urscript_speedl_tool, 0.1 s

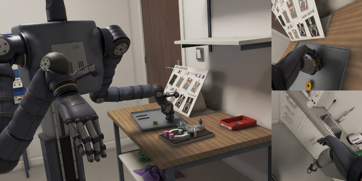R -138 261 634, 0 100 0, 60 0 -80, 96, tips 15 -12 123, 21 106 124, 4 106 125, -13 107 122, -28 104 102. L 148 504 1525, 0 100 0, -47 0 -88, 17, tips 15 -30 124, 24 -61 126, 6 -63 125, -10 -40 63, -21 -40 57. Base. Camera 524, -2 20 98, 100 9 0

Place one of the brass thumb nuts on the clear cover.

speedl(in_tool([0.000, 0.000, 0.000, 0.00, 0.00, 0.00]), a=5) # right
rq_move(0) # right
set_thumb([0.000, 0.000, 0.000]) # right
set_index([0.000, 0.000, 0.000]) # right
set_middle([0.000, 0.000, 0.000]) # right
set_ring([0.000, 0.000, 0.000]) # right
set_little([0.000, 0.000, 0.000]) # right
speedl(in_tool([0.000, 0.000, 0.000, 0.00, 0.00, 0.00]), a=5) # left
rq_move(250) # left
set_thumb([0.000, 0.000, 0.000]) # left
set_index([0.000, 0.000, 0.000]) # left
set_middle([0.000, 0.000, 0.000]) # left
set_ring([0.000, 0.000, -0.017]) # left
set_little([-0.010, -0.005, 0.002]) # left
set_base([0.000, 0.000, 0.00])
